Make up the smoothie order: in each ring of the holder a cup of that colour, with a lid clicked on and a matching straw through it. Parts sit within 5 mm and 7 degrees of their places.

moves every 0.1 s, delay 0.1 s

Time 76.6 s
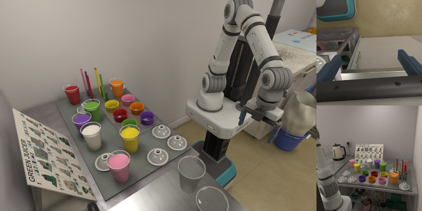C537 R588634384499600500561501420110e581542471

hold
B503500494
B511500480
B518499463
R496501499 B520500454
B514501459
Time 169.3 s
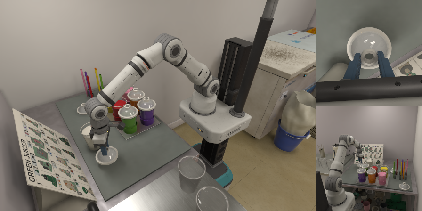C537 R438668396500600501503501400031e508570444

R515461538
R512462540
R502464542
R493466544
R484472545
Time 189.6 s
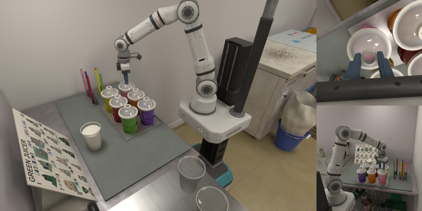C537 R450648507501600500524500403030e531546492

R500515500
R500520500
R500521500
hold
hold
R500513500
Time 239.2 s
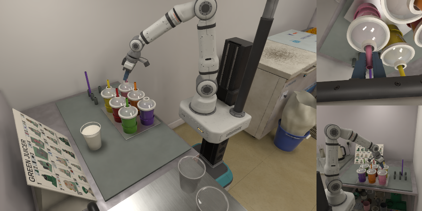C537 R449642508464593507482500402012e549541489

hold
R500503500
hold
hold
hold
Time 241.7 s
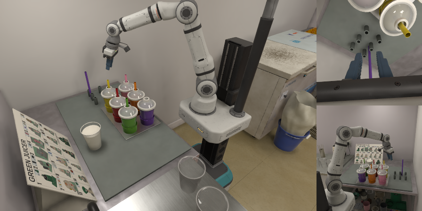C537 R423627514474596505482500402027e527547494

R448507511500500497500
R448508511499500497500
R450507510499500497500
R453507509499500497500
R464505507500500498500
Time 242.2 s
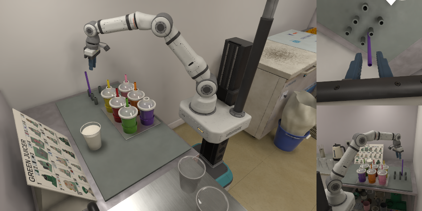C537 R397631520481598504482500402027e500565499

R476503505500500499500
R489499503
R496499501
hold
hold
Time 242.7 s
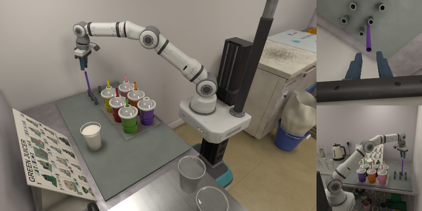C537 R386632523483599503482500402027e487579502

R500506500
R500513500500500500497
R500519500
R500522500
R500520501500500500497
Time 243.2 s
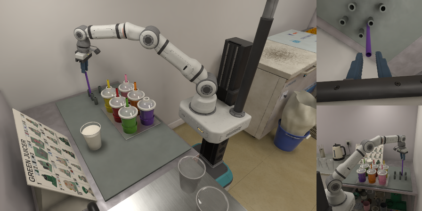C537 R386638522483599503482500402024e487579502

R500517501
R500512500500500500497
R500507500
R501502500500500500497
R501500500
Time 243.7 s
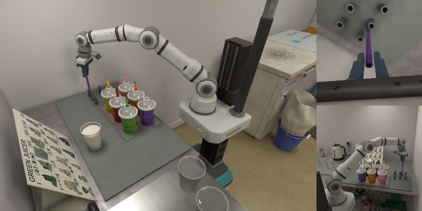C537 R386645523483599504482500402015e487580502

R500500500500500500497
hold
R500500500500500500497
hold
hold
hold
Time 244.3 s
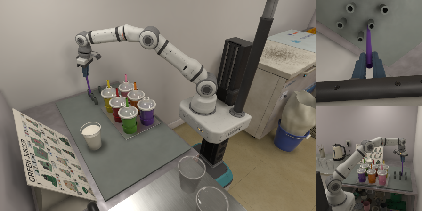C537 R386645522483599503482500402011e487579502

R500491500
R500481500500500500496
R501467500500500500509
R503458499
R513455494
R526460488
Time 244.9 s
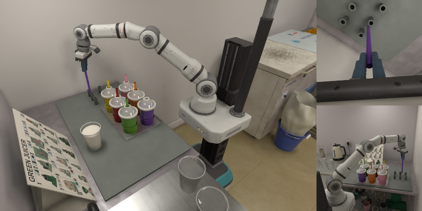C537 R387633522483599504482500402011e488579501

R538464483
R544468481
R546471480
R547472480
R547472479
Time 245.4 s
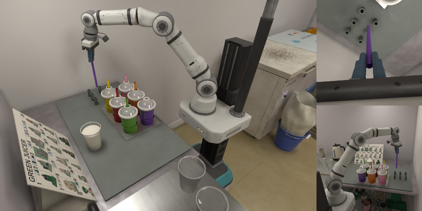C537 R404616514483598504482500402011e506560496

R547474478
R548478476
R548482474500500500500
R549487471
R549491469
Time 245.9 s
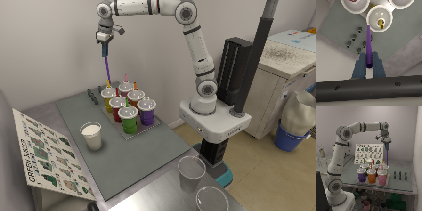C537 R428604501482598504482501402011e531546490

R548494468
R547495467
R547496467
R547497466
R547497466
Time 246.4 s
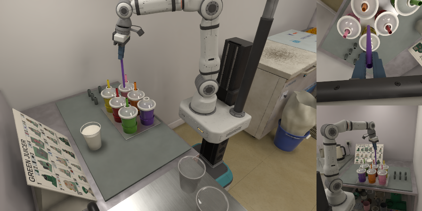C537 R452600484482598504482501402011e556540486

R547497466
R546497467
R544498469
R534498476
R522498484
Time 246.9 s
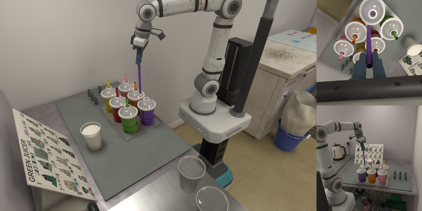C537 R475599467482598504482501402011e575540489

R510499492
hold
hold
hold
R499506500
R500513500
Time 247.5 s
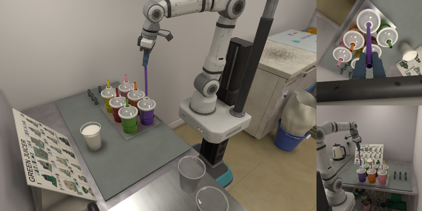C537 R481599462483598504482501402011e579540492

R500521500
R500526500
R500536500
R499546500
R500553500
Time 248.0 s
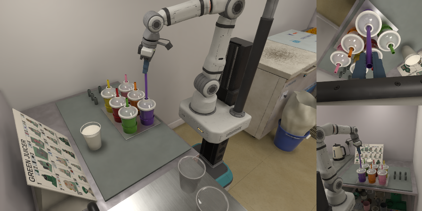C537 R481610462483598504482501402011e578540491

R500554499
R500551500
R500545500
R500534500
R501523500
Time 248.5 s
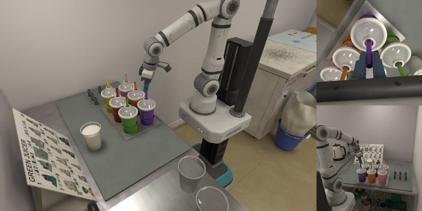C537 R481636462483598504482501402011e571540489

R501512500
R500504500
hold
hold
R500501500500500500516
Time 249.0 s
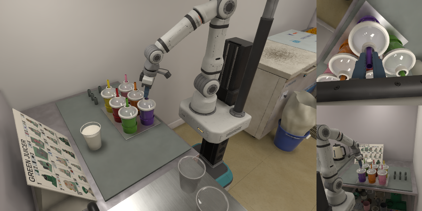C537 R481642462482598504482501402011e568539487

hold
hold
hold
hold
hold
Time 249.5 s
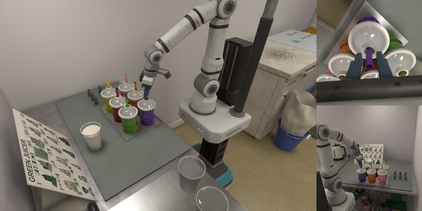C537 R481643462482598504482501402027e568539487

hold
hold
hold
hold
hold
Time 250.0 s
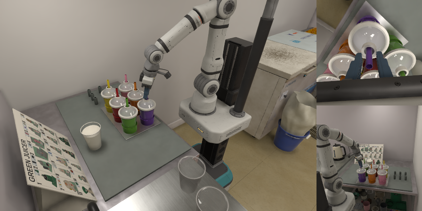C537 R481643462482598504482500402027e568539487

R500498500500500500540
R500493500500500500540
R500485500500500500540
R500475500500500500540
R500466500500500500532
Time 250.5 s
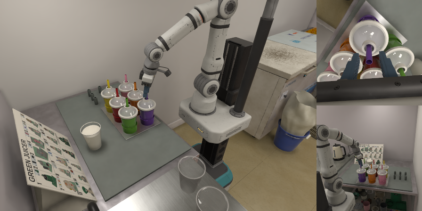C537 R481639462482598504482500402042e569539488

R500460500
R500458500
R500464500
R500474500
R500487500
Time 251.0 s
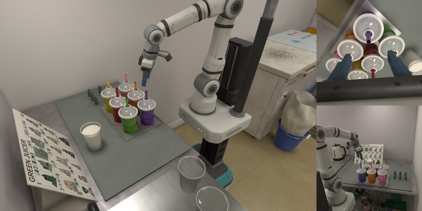C537 R481620462482598504482500402070e576540491

hold
R500499500
hold
hold
hold
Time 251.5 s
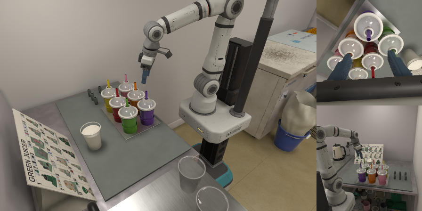C537 R481617462483598504482501402070e577540491

hold
hold
hold
hold
hold
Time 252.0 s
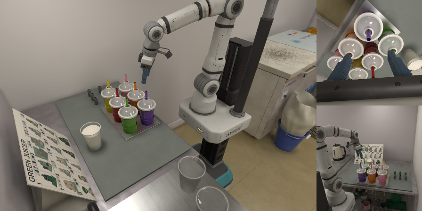C537 R481618462482598504482501402070e577540491

hold
hold
hold
hold
hold
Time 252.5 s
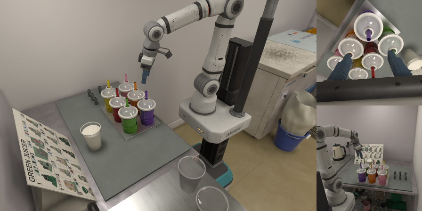C537 R481618462482598504482501402070e577540491

done
